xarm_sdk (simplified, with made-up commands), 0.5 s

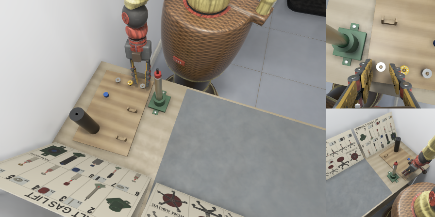R 360 -84 66, 23 14 -96, 51 -86 0, 38. Camera 653 258 752, -32 -25 -92, -59 81 -1
arm.set_servo_cartesian([359.6, -83.8, 65.8, -179.9, -15.6, 30.6])
arm.set_gripper_position(242)

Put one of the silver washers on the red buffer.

arm.set_servo_cartesian([360.1, -84.6, 39.3, -180.1, -15.5, 30.7])
